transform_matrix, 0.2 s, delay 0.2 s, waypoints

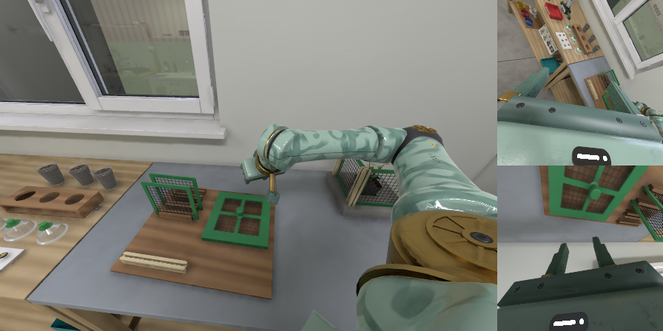R 462 -357 180, 53 -22 -82, 39 92 0, 46. L 302 364 425, 84 -22 -50, 1 -91 42, 110. Base. Head -42 35. Camera 169 -59 521, 60 -55 -58, -67 -74 0
right matrix: -0.752 0.390 0.531 0.462 0.320 0.921 -0.223 -0.357 -0.576 0.002 -0.817 0.180; gripper: 0.046
left matrix: 0.544 0.013 0.839 0.302 0.362 -0.905 -0.221 0.364 0.757 0.424 -0.498 0.425; gripper: 0.110
base: 0.000 0.000 0.000
head: -0.740 0.614

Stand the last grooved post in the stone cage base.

right matrix: -0.791 0.233 0.566 0.472 0.195 0.972 -0.127 -0.316 -0.580 0.010 -0.815 0.170
left matrix: 0.544 0.013 0.839 0.302 0.362 -0.905 -0.221 0.364 0.757 0.424 -0.497 0.424
base: 0.000 -0.001 0.001
